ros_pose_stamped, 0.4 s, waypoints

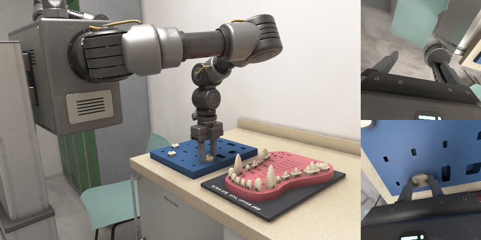R 434 -193 40, 0 0 -100, 100 -6 0, 39. L 414 457 268, 0 0 -100, 0 -100 0, 110. Base. Camera -233 -853 400, 62 75 -23, 76 -65 -5
right_pose: {position: {x: 0.4335, y: -0.1928, z: 0.0402}, orientation: {x: -0.727, y: -0.686, z: 0.000, w: 0.001}}
right_gripper: {position: 0.0393}
left_pose: {position: {x: 0.4136, y: 0.4572, z: 0.2679}, orientation: {x: -1.000, y: 0.001, z: 0.000, w: 0.000}}
left_gripper: {position: 0.1100}
base: {forward: 0.0000, left: 0.0000, turn_left: 0.000}

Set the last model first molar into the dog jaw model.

right_pose: {position: {x: 0.4329, y: -0.1930, z: 0.0481}, orientation: {x: -0.727, y: -0.686, z: 0.000, w: 0.001}}
right_gripper: {position: 0.0000}
left_pose: {position: {x: 0.4135, y: 0.4571, z: 0.2680}, orientation: {x: -1.000, y: 0.001, z: 0.000, w: 0.000}}
